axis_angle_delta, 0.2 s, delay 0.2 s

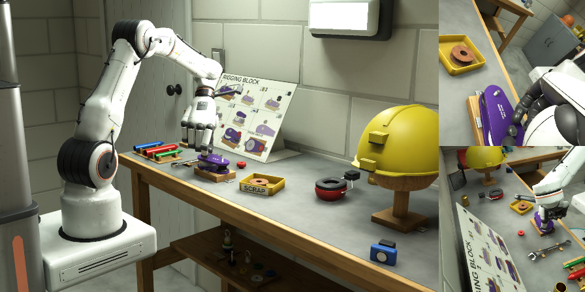R 536 106 58, -1 1 -100, -77 -64 0, 13, tips 25 42 155, 24 92 157, 9 62 105, -14 57 94, -30 55 83. Base. Camera -511 -1127 533, 64 72 -26, 74 -67 -1

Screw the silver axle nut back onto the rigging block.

position: -0.1 -0.2 0.1; rotation: -0.01 -0.01 1.00 48.1; gripper: 1.4; thumb: 0.0 0.0 0.0; index: 0.0 -0.1 0.0; middle: 0.0 0.0 0.1; ring: 0.0 0.0 0.0; little: 0.0 0.0 0.1
base: 0.0 0.0 0.0
